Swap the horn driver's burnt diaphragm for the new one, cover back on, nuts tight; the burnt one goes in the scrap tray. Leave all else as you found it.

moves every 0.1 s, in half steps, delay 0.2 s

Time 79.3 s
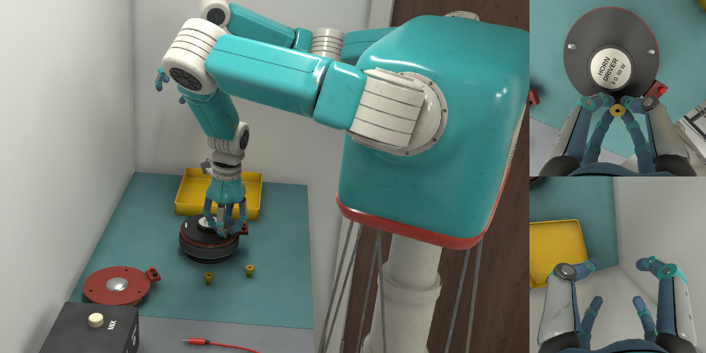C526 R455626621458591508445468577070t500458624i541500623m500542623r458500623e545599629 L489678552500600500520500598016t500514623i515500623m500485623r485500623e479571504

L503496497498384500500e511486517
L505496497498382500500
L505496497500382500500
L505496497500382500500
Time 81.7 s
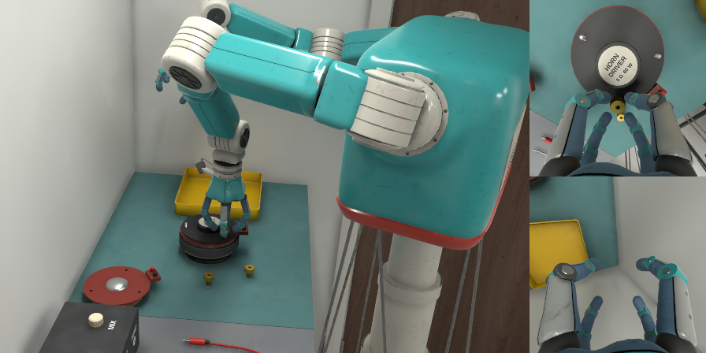C526 R455626620458591508445468577070t500458624i541500623m500542623r458500623e545599629 L490677551500600500516500599030t500522623i521500623m500479623r478500623e479570503

L500498498502618500500
L502496498502618500500
L502496498500618500500
L500496500500618502500
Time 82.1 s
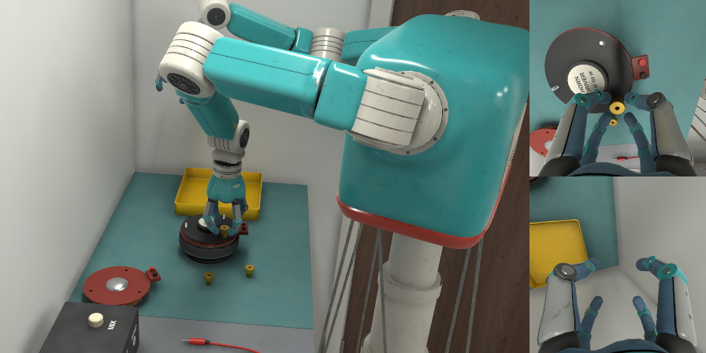C526 R455626620458591508445468577070t500458624i541500623m500542623r458500623e545599629 L489677551500600500587500550030t500522623i521500623m500479623r478500623e478572502

L502498500502616500500
L502498498502616500500e498506498
L502498498500618500500
L502500500500618500500
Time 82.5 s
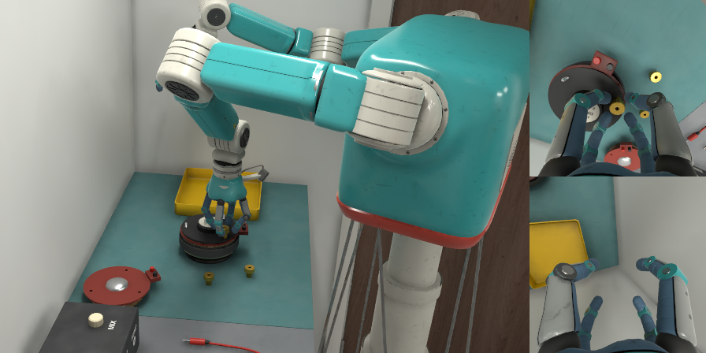C526 R455626620458591508445468577070t500458624i541500623m500542623r458500623e545599629 L489677551500600500597500474030t500522623i521500623m500479623r478500623e477574500

L502502500500618500500
L500500498502610500500t500496500i496500500m500504500r504500500e500500502
L502498498502568500500t500495500i495500500m500505500
Lt500495500i495500500m500505500r504500500
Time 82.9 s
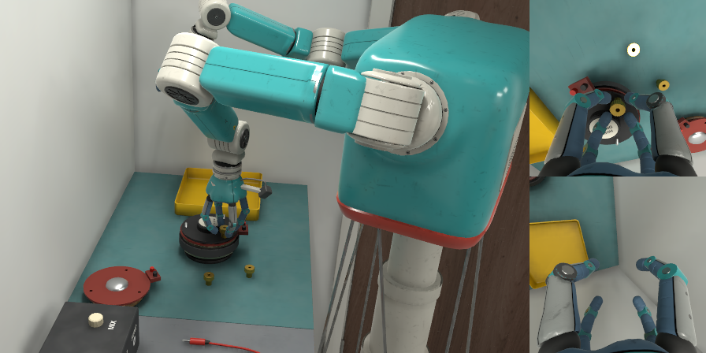C526 R455626620458591508445468577070t500458624i541500623m500542623r458500623e545599629 L489677551500600500530500405030t500522623i521500623m500479623r478500623e476575500

Lt500495500i495500500m500505500r505500500
Lt500495500i495500500m500506500r505500500
Lt500495500i495500500m500501499r503500500
Lt500498499i498500499m500504498r502500499
